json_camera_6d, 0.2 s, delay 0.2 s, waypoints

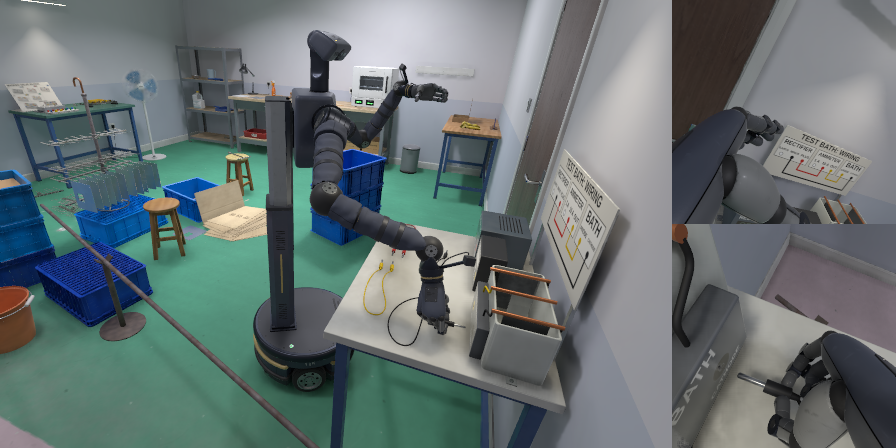R 305 281 964, 41 73 54, -36 68 -64, 2, tips 18 34 106, 18 57 108, 7 45 63, -10 42 56, -22 41 51. L 396 -533 1450, -2 66 -75, -97 17 18, 96, tips 15 12 123, 21 -106 124, 4 -106 125, -13 -107 122, -28 -104 102. Base. Camera 699, 4 -90 -44
{"right": {"position": [0.305, 0.281, 0.964], "rotation": [0.838, -0.067, -0.542, -0.361, 0.676, -0.643], "gripper": 0.002, "thumb": [0.018, 0.034, 0.106], "index": [0.018, 0.057, 0.108], "middle": [0.007, 0.045, 0.063], "ring": [-0.010, 0.042, 0.056], "little": [-0.022, 0.041, 0.051]}, "left": {"position": [0.396, -0.533, 1.450], "rotation": [-0.247, -0.729, -0.638, -0.969, 0.172, 0.179], "gripper": 0.096, "thumb": [0.015, 0.012, 0.123], "index": [0.021, -0.106, 0.124], "middle": [0.004, -0.106, 0.125], "ring": [-0.013, -0.107, 0.122], "little": [-0.028, -0.104, 0.102]}, "base": [0.000, 0.000, 0.000]}

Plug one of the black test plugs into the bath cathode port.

{"right": {"position": [0.314, 0.283, 0.961], "rotation": [0.841, -0.075, -0.536, -0.350, 0.681, -0.643], "gripper": 0.000, "thumb": [0.018, 0.041, 0.103], "index": [0.020, 0.051, 0.104], "middle": [0.007, 0.045, 0.063], "ring": [-0.010, 0.043, 0.056], "little": [-0.021, 0.041, 0.051]}, "left": {"position": [0.397, -0.533, 1.451], "rotation": [-0.247, -0.729, -0.638, -0.969, 0.172, 0.179], "gripper": 0.096, "thumb": [0.015, 0.012, 0.123], "index": [0.021, -0.106, 0.124], "middle": [0.004, -0.106, 0.125], "ring": [-0.013, -0.107, 0.122], "little": [-0.028, -0.104, 0.102]}, "base": [0.000, 0.000, 0.000]}
